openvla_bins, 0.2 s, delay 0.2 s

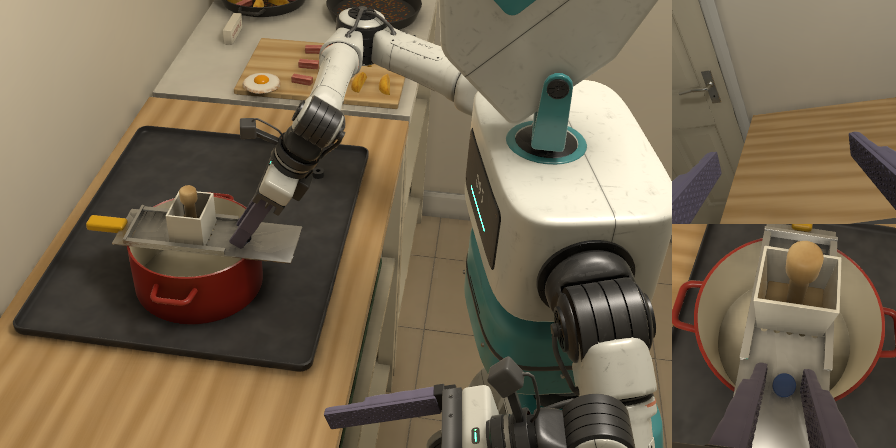R -153 11 1469, -49 62 61, 18 -61 77, 34. L -5 245 887, -94 20 28, 11 -61 79, 128. Base. Camera 1054, 0 -78 -62

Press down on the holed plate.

139 114 114 128 128 128 68 128 128 128 128 128 128 255 128 128 128
